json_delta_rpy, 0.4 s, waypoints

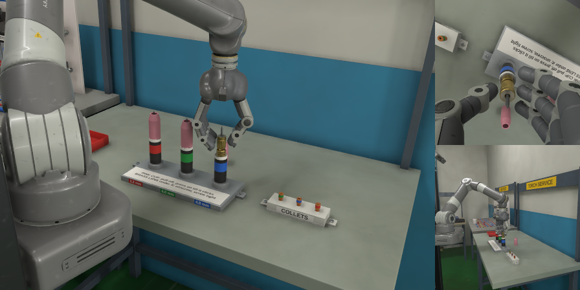R 512 14 150, 0 0 -100, -59 81 0, 28, tips 0 -27 176, 30 24 178, 0 24 179, -30 24 178. Camera -243 -601 570, 70 58 -41, 65 -76 3

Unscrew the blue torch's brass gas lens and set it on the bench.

{"arm": {"position": {"x": 1.1, "y": -2.0, "z": 0.1}, "rotation": {"roll": 0.0, "pitch": 0.0, "yaw": 0.6}, "grip": 0.02, "thumb": {"thumb_x": 0.0, "thumb_y": 6.0, "thumb_z": 0.1}, "index": {"index_x": 0.0, "index_y": -9.2, "index_z": 0.2}, "middle": {"middle_x": 0.0, "middle_y": -4.8, "middle_z": -0.5}, "ring": {"ring_x": 0.0, "ring_y": -9.2, "ring_z": 0.2}}}
